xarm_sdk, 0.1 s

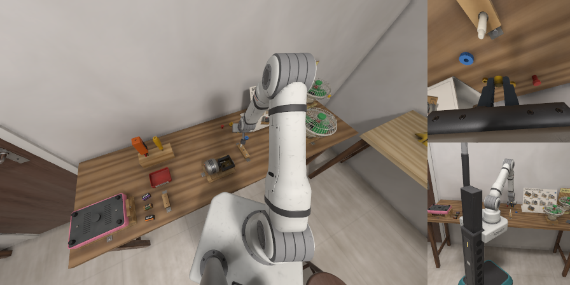R 603 189 69, 45 17 -88, -31 95 2, 15. Base. Head 17 56. Camera -8 171 795, 54 17 -82, 30 -96 0
arm.set_servo_cartesian([603.1, 188.8, 68.6, 178.5, 28.9, -162.6])
arm.set_gripper_position(115)
base.move(0.0, 0.0, 0.0)
head.move(17.2, 55.6)

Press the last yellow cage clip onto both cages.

arm.set_servo_cartesian([628.9, 132.7, 97.4, 177.9, 28.8, -170.9])
arm.set_gripper_position(0)
base.move(0.1, 0.0, 0.0)
